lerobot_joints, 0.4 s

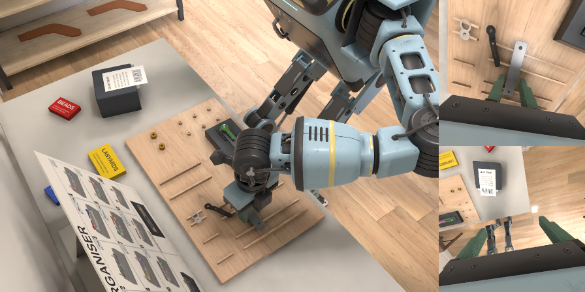R joints 161 48 -94 103 122 -108 59, 438 -249 339, 0 0 -100, 0 -100 0, 110. L joints 125 63 -101 105 89 -82 -42, 500 354 36, 0 0 -100, -99 -12 0, 31. Torso joints 335. Base. Camera 800 732 860, -33 -54 -78, -84 55 -3
{"right_j1.pos": 160.9, "right_j2.pos": 48.5, "right_j3.pos": -94.2, "right_j4.pos": 102.9, "right_j5.pos": 121.6, "right_j6.pos": -107.9, "right_j7.pos": 58.6, "right_grip.pos": 100, "left_j1.pos": 124.9, "left_j2.pos": 62.9, "left_j3.pos": -100.9, "left_j4.pos": 104.8, "left_j5.pos": 89.3, "left_j6.pos": -81.6, "left_j7.pos": -41.6, "left_grip.pos": 28, "t1.pos": 334.6, "forward.pos": 0.0, "left.pos": 0.0, "turn_left.pos": 0.0}

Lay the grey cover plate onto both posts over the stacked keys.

{"right_j1.pos": 160.9, "right_j2.pos": 48.5, "right_j3.pos": -94.2, "right_j4.pos": 102.9, "right_j5.pos": 121.6, "right_j6.pos": -107.9, "right_j7.pos": 58.6, "right_grip.pos": 100, "left_j1.pos": 124.2, "left_j2.pos": 62.8, "left_j3.pos": -101.1, "left_j4.pos": 104.6, "left_j5.pos": 88.8, "left_j6.pos": -80.9, "left_j7.pos": -41.6, "left_grip.pos": 28, "t1.pos": 334.7, "forward.pos": 0.1, "left.pos": 0.0, "turn_left.pos": 0.0}
